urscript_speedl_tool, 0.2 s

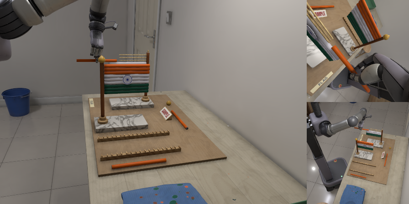R -228 223 1006, -21 96 19, 27 24 -93, 1, tips 12 31 104, 13 53 105, 5 37 61, -9 34 54. Base. Camera 1257, 2 37 93, 100 -6 0

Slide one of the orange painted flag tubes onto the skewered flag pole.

speedl(in_tool([0.011, -0.008, 0.006, 0.01, 0.08, -0.02]), a=5)
rq_move(254)
set_thumb([0.000, 0.000, 0.000])
set_index([0.000, 0.000, 0.000])
set_middle([0.000, 0.000, 0.000])
set_ring([0.000, 0.000, 0.000])
set_base([0.000, 0.000, 0.00])
